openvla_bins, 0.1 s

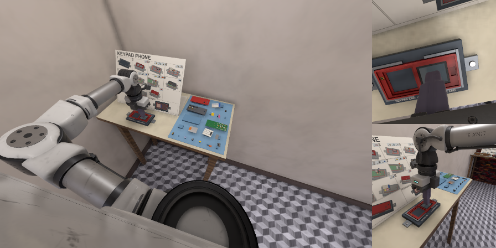R -242 -51 693, 0 64 77, 94 26 -22, 0. Camera 530, 0 -64 -77

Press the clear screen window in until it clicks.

128 129 129 128 128 128 0
